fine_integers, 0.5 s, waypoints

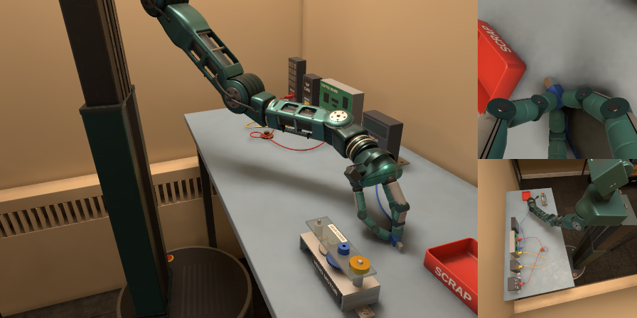R 495 -535 22, 14 -58 -80, -19 78 -60, 9, tips 0 -9 151, 13 7 153, -12 7 153. Base. Camera 167 -1046 461, 7 89 -44, 99 -11 -6
49464,-53517,2236,-3438,28886,-9662,878,0,-930,15116,1262,729,15272,-1229,709,15292,0,0,0

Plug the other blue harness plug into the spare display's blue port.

49465,-53561,5375,-3447,28889,-9675,0,0,-615,14909,416,231,14816,-380,210,14838,1,0,-2
